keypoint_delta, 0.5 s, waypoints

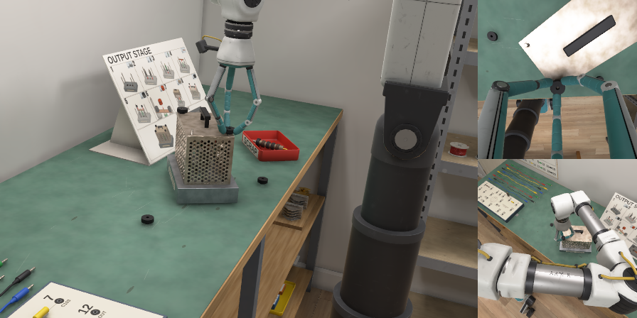R 14 385 1190, 0 100 0, 78 0 62, 18, tips 0 -15 198, 14 5 198, -15 7 198. Base. Camera 560, 3 36 93, 100 -9 0

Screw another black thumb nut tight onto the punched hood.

R503500501513501535492500463t500518494i474494490m520483491 B500500500
